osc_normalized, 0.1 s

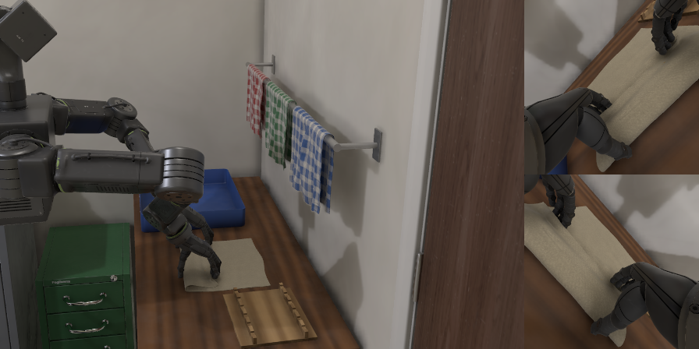R 447 -28 20, -7 -1 -100, 100 5 -7, 70, tips 12 -2 104, 18 81 105, 3 81 105, -11 81 102, -23 82 89. L 463 135 18, -7 1 -100, -98 19 7, 67, tips 13 0 105, 18 -80 105, 3 -80 105, -10 -78 102, -23 -79 90. Base. Camera 205 -1436 781, 26 91 -33, 96 -27 2

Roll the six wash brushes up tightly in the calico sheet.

[0.002, -0.003, -0.002, -0.003, -0.013, 0.001, -0.75, 0.000, 0.000, 0.000, 0.000, 0.000, 0.000, 0.000, 0.000, 0.000, 0.000, 0.000, 0.000, 0.000, 0.000, 0.000, -0.004, -0.003, -0.003, -0.017, -0.011, 0.001, -0.73, 0.000, 0.000, 0.000, 0.000, 0.000, 0.000, 0.000, 0.000, 0.000, 0.000, 0.000, 0.000, 0.000, 0.000, 0.000, 0.000, 0.000, 0.000]
